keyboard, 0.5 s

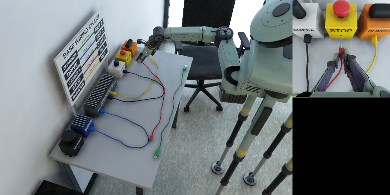R -42 1042 1267, -45 88 15, 31 0 95, 13. Base. Camera 1093, 0 74 67, 100 0 0

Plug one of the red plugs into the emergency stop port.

> a27 f7 w9 k4 q1 l14 x13
